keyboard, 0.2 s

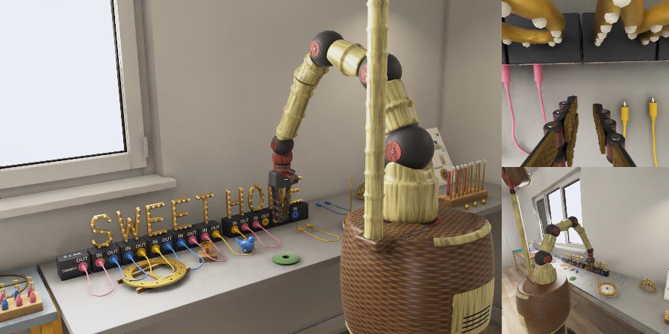R 97 600 1771, -3 100 4, 84 0 55, 22. Base. Camera 671, -1 22 97, 100 3 0

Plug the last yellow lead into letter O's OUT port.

> d39 f2 w4
